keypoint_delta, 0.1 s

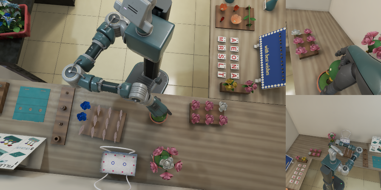R 105 979 167, 26 94 22, 65 0 -76, 72, tips 14 -12 123, 15 105 123, 6 43 75, -10 41 68, -21 39 60. Base. Camera 1238, 0 97 22, 100 0 0

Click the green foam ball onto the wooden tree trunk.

R501483498497497507503499501t500500501i500500500m500501502r500500500l500500500 B500500500
